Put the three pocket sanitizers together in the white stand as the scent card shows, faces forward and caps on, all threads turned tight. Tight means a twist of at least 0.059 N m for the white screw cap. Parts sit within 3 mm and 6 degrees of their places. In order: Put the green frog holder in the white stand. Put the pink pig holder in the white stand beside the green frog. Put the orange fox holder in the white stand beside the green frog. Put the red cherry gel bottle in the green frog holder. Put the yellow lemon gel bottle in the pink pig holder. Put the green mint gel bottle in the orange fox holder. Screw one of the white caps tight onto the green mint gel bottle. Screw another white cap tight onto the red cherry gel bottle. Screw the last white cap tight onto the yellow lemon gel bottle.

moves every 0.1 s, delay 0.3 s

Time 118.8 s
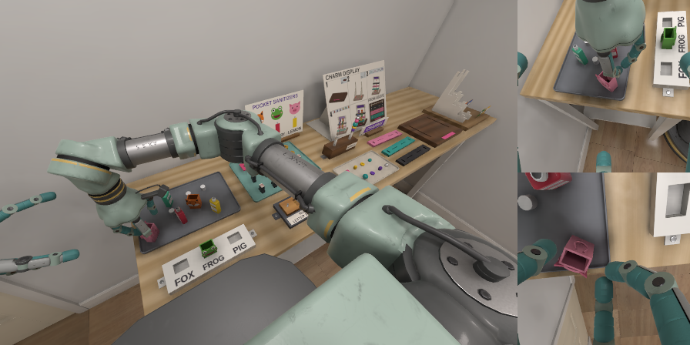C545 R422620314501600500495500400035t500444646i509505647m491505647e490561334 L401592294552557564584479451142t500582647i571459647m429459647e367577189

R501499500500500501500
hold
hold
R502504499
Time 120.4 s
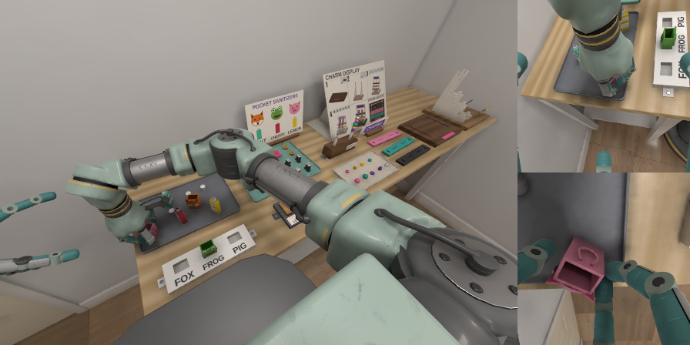C545 R420634315500600500497500400035t500444646i509505647m491505647e489570331 L401592294552557564584479451142t500582647i571459647m429459647e366577189

L482499488
Rt500506500 L471499482
Rt500505500 L466499479
Rt500505500i497499499m503499499 L469498480
Rt500505500 L476499484
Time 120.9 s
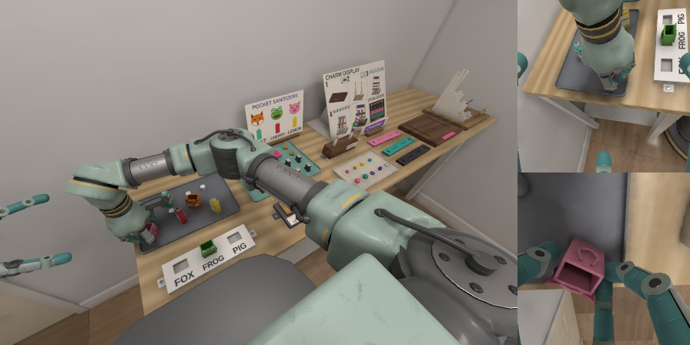C546 R418633314500600500497500400028t500449646i507503647m493503647e487569331 L394591291552557564584479450142t500582647i571459647m429459647e364574185

Rt500502500i495498498m505498498 L486498491
R502496500t500506499i490495494m510495494
R505484500500497500500t500510498i485492490m515492490
R511471501500491500500t500511499i485492490m515492490
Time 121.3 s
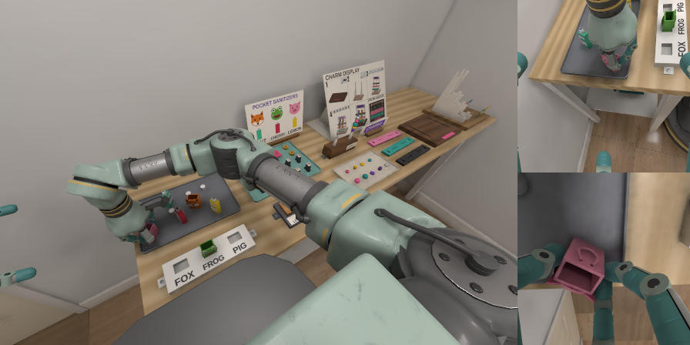C545 R420634315500600500497500400025t500452647i507503647m494503647e489570332 L387592286552557564584479450142t500582647i571459647m429459647e367571180

R527460502500476501500t500512498i484492490m516492490e519474519 L502499499
R543459504500460500500e534471527
R557466505500447500500
R563475506500441500500
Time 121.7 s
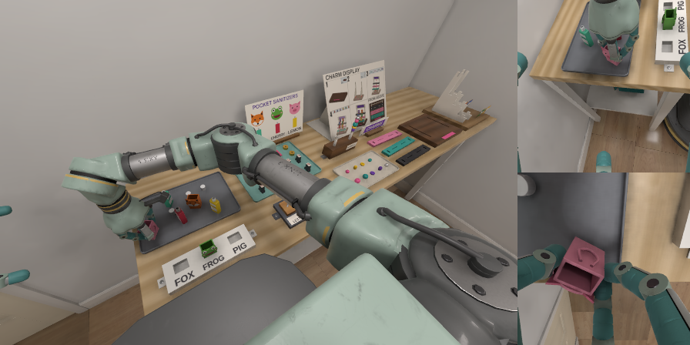C546 R421626315500600500507500400023t500454646i506502647m494502647e489563334 L384591285552557564584479450142t500582647i571459647m429459647e365570179

R566485506499438500500
R567491506499437499500
R567496506500437499500
R567499505500437499500
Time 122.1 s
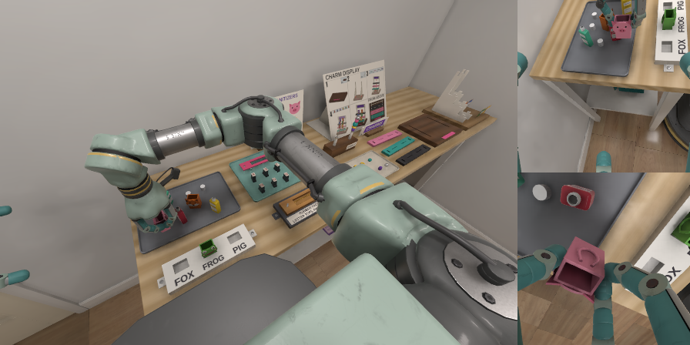C545 R443617317499600500566501425023t500454646i506502647m495502647e508555345 L386592285552557564584479450142t500582647i571459647m429459647e367571179

R567502505500437499500
R566506506500438499500
R563514505499444500500
R558521505499452500500
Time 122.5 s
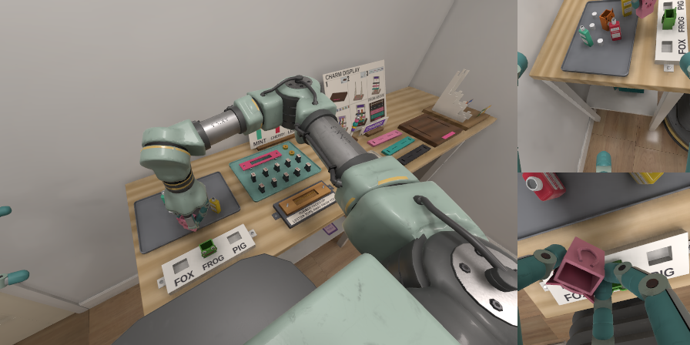C547 R463617317500600500599500487023t500454646i506502647m495502647e526549348 L384592283552557563584479450142t500582647i571459647m429459647e364571178

R543527503499467500500
R527526502500481500500
R512519500
hold
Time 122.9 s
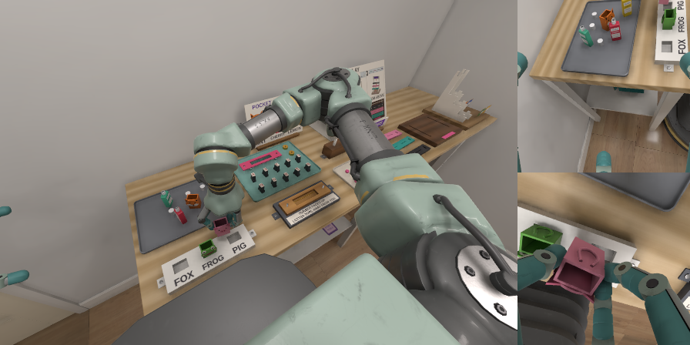C547 R484624319500600500588500547023t500454646i506502647m495502647e544548350 L384592283552557563584479450142t500582647i571459647m429459647e364571178

hold
hold
hold
R501500500
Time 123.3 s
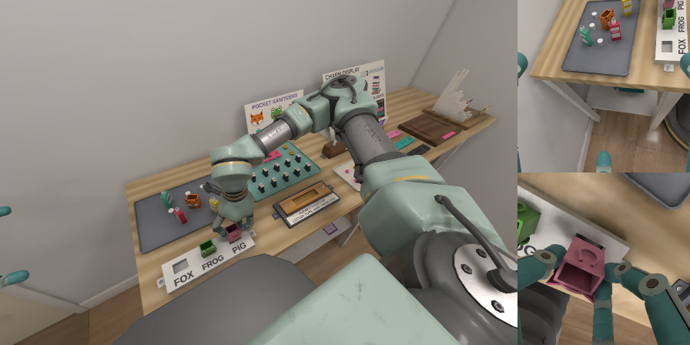C547 R485628319500600500587500550023t500454646i506502647m495502647e546551350 L384592283552557563584479450142t500582647i571459647m429459647e364571178

R501501500
R501502500499501499500
R501504500
R501505500
R501505500
R502505499
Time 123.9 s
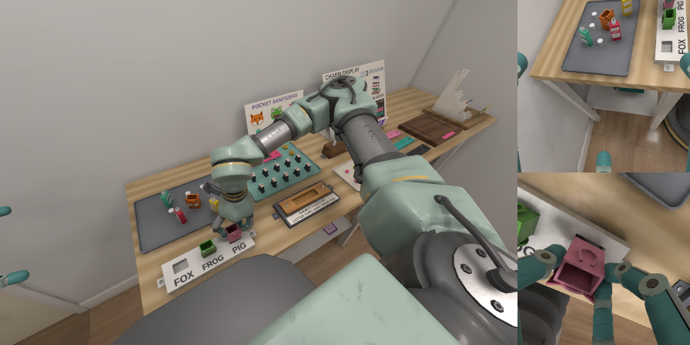C547 R485629319500600499587500550023t500454646i506502647m495502647e545551350 L384592283552557563584479450142t500582647i571459647m429459647e364571178

R502505499
R501505499
R501505500
R501505500
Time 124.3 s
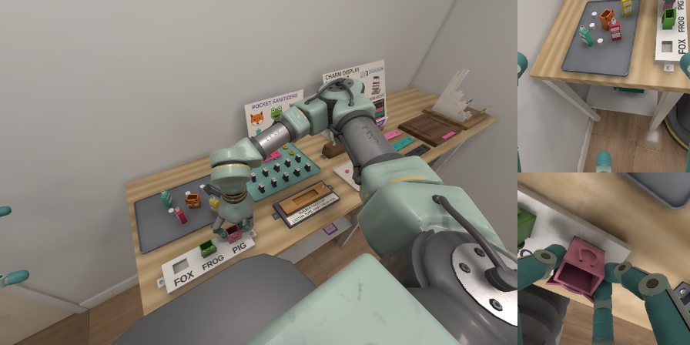C547 R485631319501600499587500549023t500454646i506502647m495502647e545553350 L384592283552557563584479450142t500582647i571459647m429459647e364571178

R501505500
hold
R501501499
hold
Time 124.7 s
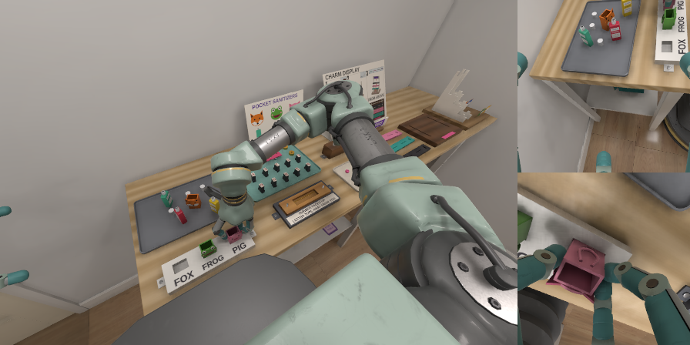C547 R485633319501600499587500549023t500454646i506502647m495502647e545554350 L384592283552557563584479450142t500582647i571459647m429459647e364571178

hold
Rt500489500i503503500m497502500
hold
hold
R501500500t500493500m499502500
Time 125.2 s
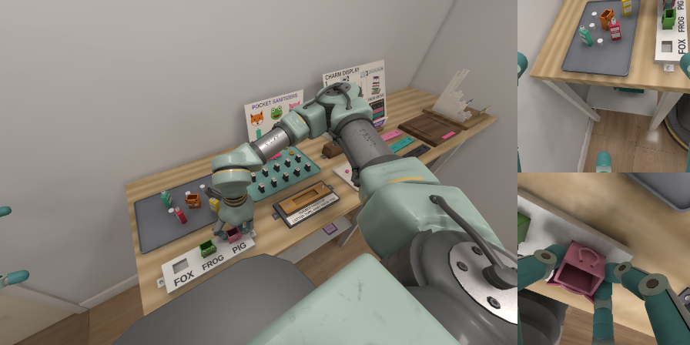C547 R485634319501600499587500549024t500453646i506502647m494502647e545555350 L384592283552557563584479450142t500582647i571459647m429459647e364571178

Rt500498500
Rt500501500
hold
hold
hold
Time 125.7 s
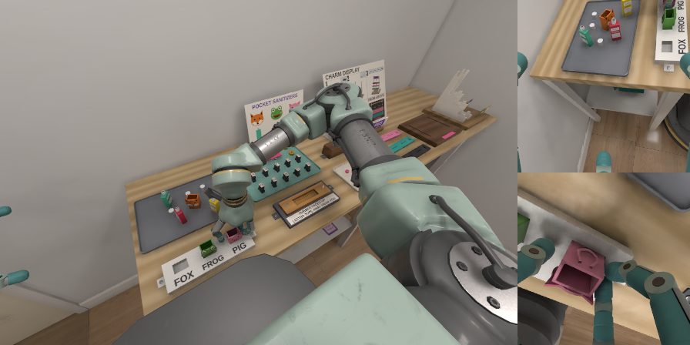C547 R485634319501600499587500549034t500444646i508505647m492505647e545555350 L384592283552557563584479450142t500582647i571459647m429459647e364571178

R503496500
R503491501
R499480504500501501500
R491470509500504501500
R475464522501511500500
R460466534501518500500
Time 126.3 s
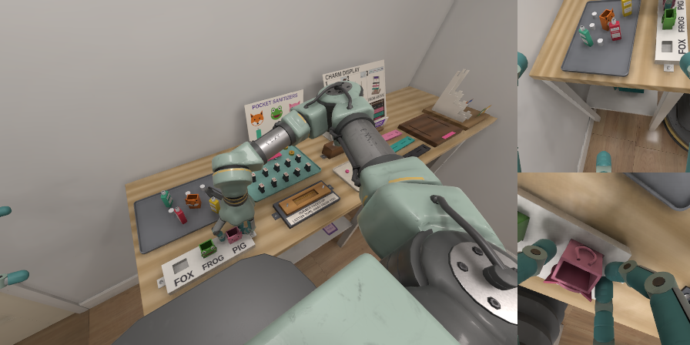C547 R485630320500600499587500549034t500444646i508505647m492505647e546553350 L384592283552557563584479450142t500582647i571459647m429459647e364571178

R446473544501523500500
R441483548500525500500
R441490548500523500500
R446496544501521500500
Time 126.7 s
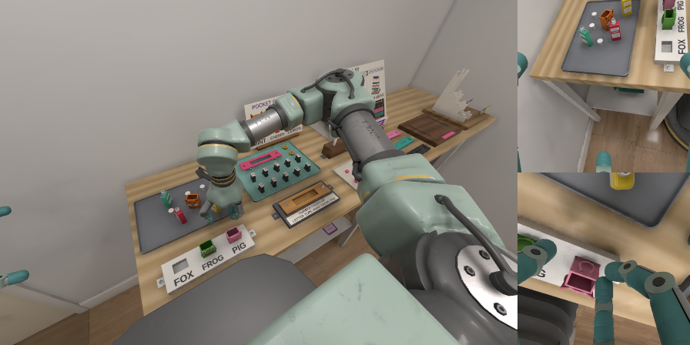C547 R474621329500600500594500534034t500444646i508505647m492505647e539547350 L384592283552557563584479450142t500582647i571459647m429459647e364571178

R458501535501515501500
R470505525501509501500
R484506514
hold
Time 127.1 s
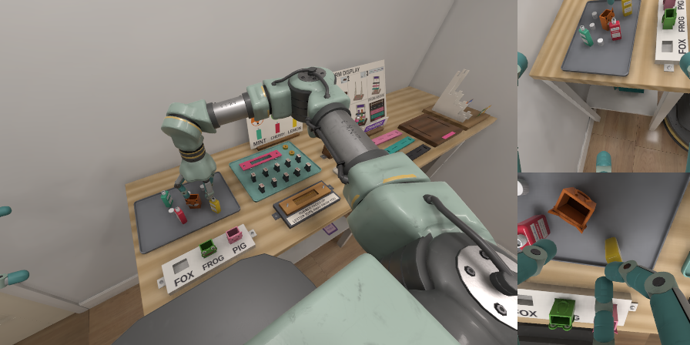C547 R455619344501600499600499509034t500444646i508505647m492505647e524547348 L384592283552557563584479450142t500582647i571459647m429459647e364571177

hold
hold
hold
R502504500
